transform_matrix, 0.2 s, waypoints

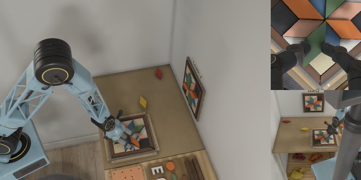R 546 -78 85, 31 14 -94, 43 -90 1, 17, tips 0 -21 176, 30 104 172, 0 19 178, -30 103 172. Base. Camera 254 -829 1376, 31 58 -76, 86 -51 -4
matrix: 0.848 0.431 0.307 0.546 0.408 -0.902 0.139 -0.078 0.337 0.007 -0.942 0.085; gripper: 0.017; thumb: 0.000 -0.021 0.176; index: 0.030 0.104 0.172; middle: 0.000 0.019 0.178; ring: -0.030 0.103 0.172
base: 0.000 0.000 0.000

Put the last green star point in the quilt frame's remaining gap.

matrix: 0.856 0.416 0.307 0.546 0.391 -0.909 0.141 -0.078 0.338 -0.001 -0.941 0.083; gripper: 0.002; thumb: 0.000 -0.017 0.175; index: 0.030 0.109 0.169; middle: 0.000 0.014 0.177; ring: -0.030 0.109 0.169
